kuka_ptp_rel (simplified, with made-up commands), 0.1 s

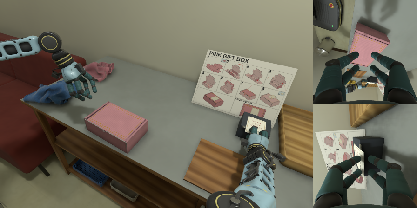R joints 73 30 -109 25 45 9 -119, 793 -395 72, 94 5 -35, -35 -1 -94, 15, tips 19 -16 131, 19 15 131, -19 15 131, -19 -16 131. L joints 93 66 -86 100 107 -75 -126, 511 244 187, 15 -39 -91, 93 37 0, 26, tips 18 21 131, 19 -21 131, -19 -21 131, -19 21 131. Torso joints 660. Base. Camera 151 -272 614, 68 38 -63, 52 -85 5

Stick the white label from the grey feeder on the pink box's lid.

R: PTP_REL {A1 0.04, A2 -0.34, A3 -0.71, A4 -0.62, A5 -0.11, A6 0.31, A7 0.82}
R: GRIP(15.7)
L: GRIP(26.4)
